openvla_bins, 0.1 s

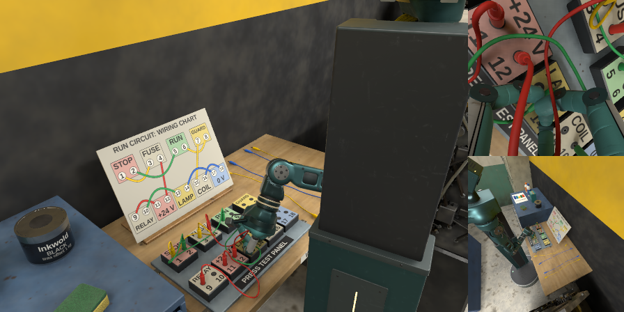R 35 244 1016, -30 69 66, 17 -65 75, 3, tips 0 -11 140, -4 -2 128, -12 7 140. Base. Camera 757, -4 -87 -48

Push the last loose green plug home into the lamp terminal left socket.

129 128 130 134 125 132 0 128 127 128 128 128 128 128 128 128 128 128 128
